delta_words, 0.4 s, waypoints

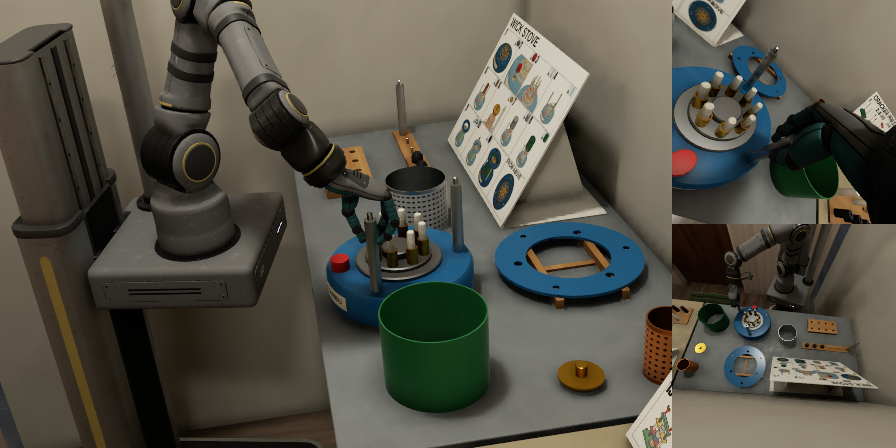R -10 583 1071, 0 100 1, 100 0 -7, 9, tips 12 27 104, 21 46 104, 4 51 105. Base. Camera 734, -5 46 89, 99 10 0

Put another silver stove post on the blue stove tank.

R right 0 cw 54 close 9t501516494i498493497m500489495 B500500500
